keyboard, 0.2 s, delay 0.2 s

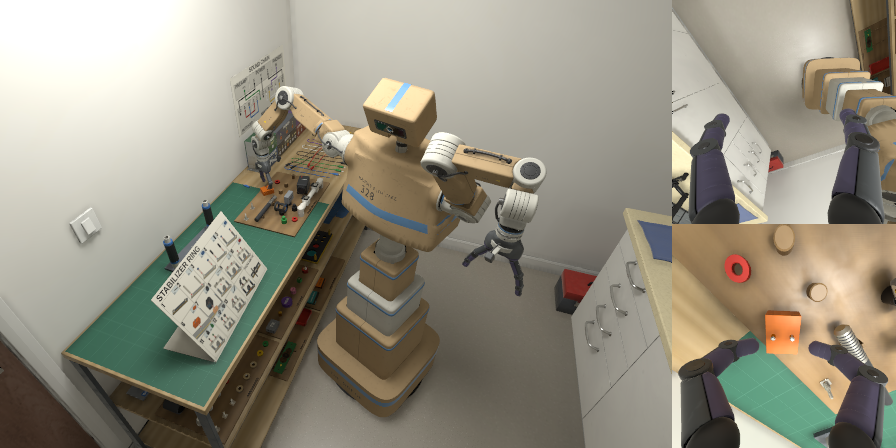R -328 1110 1597, 0 100 0, 48 0 -88, 54, tips 0 -36 134, 0 35 134. L 417 780 710, 0 100 0, -73 0 68, 126, tips 0 75 146, 0 -74 147. Base. Camera 1164, 1 65 76, 100 -1 0

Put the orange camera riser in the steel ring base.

R> d1 f8 x1
